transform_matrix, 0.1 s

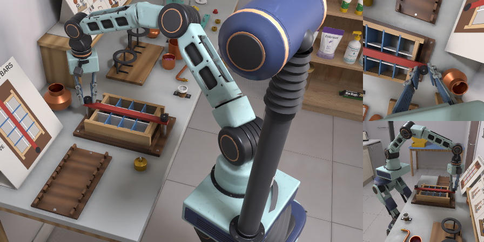R 644 -11 869, 0 -1 -100, 61 80 0, 27. Base. Camera -269 748 1807, 42 -62 -67, -80 -60 6
matrix: -0.796 0.606 0.001 0.644 0.606 0.796 -0.006 -0.011 -0.005 -0.004 -1.000 0.869; gripper: 0.027
base: 0.000 0.000 0.000

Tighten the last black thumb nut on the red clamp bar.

matrix: -0.551 0.834 -0.001 0.644 0.834 0.551 -0.006 -0.010 -0.005 -0.004 -1.000 0.869; gripper: 0.000
